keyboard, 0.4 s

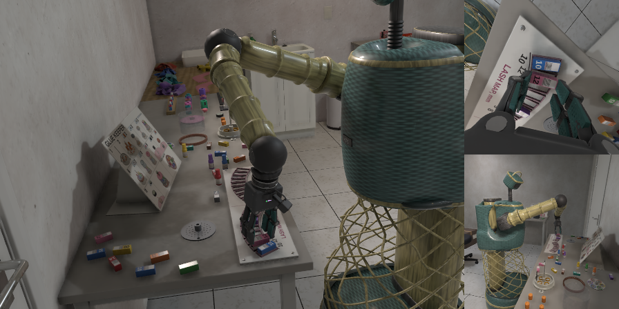R 13 597 923, -16 98 15, -90 -8 -44, 47. Base. Camera 1449, -4 38 92, 100 9 0

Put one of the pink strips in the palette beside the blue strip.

> d2 f3 x4
